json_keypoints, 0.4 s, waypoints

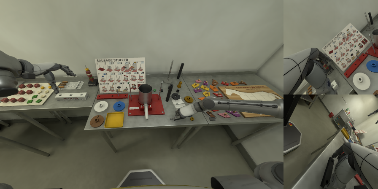R 484 -300 13, 25 7 -97, -12 99 4, 72, tips 9 -10 133, 16 110 135, 7 47 80, -11 44 71. L 556 379 315, 17 -5 -98, -95 25 -17, 104, tips 9 10 133, 25 -112 135, 6 -113 135, -11 -113 131. Base. Head -3 46. Camera 135 -4 638, 69 -4 -72, -5 -100 0
{"right": {"points": [453.6, -308.2, 129.1, 489.5, -345.5, 11.5, 478.0, -254.1, 15.1], "thumb": [8.7, -10.2, 132.9], "index": [16.2, 109.6, 135.1], "middle": [6.6, 46.7, 80.1], "ring": [-11.2, 43.6, 71.2]}, "left": {"points": [535.4, 384.3, 432.8, 496.7, 394.5, 303.8, 614.4, 363.1, 325.4], "thumb": [8.8, 9.9, 133.1], "index": [24.9, -112.4, 134.9], "middle": [6.5, -112.6, 135.3], "ring": [-11.3, -113.2, 131.3]}, "base": [0.0, 0.0, 0.000], "head": [-0.054, 0.803]}

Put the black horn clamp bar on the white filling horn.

{"right": {"points": [453.5, -308.1, 129.2, 487.9, -332.5, 12.1, 479.6, -266.8, 14.7], "thumb": [11.1, 3.6, 133.5], "index": [16.3, 98.4, 135.2], "middle": [6.6, 46.7, 80.0]}, "base": [0.1, 0.1, 0.000]}
